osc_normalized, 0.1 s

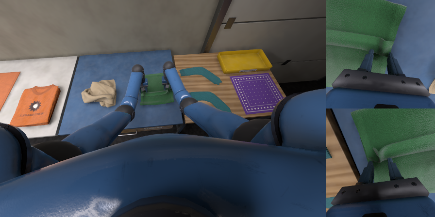R 597 -100 838, -7 0 -100, 1 100 0, 40. L 592 104 837, -8 0 -100, 0 100 0, 40. Base. Head -6 67. Camera 88 -6 1620, 38 -4 -92, -11 -99 0

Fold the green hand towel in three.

[0.035, -0.005, -0.001, 0.000, -0.063, 0.013, 0.14, 0.030, 0.004, 0.003, 0.000, -0.063, -0.001, 0.14, 0.000, 0.000, 0.000, 0.000, 0.000]
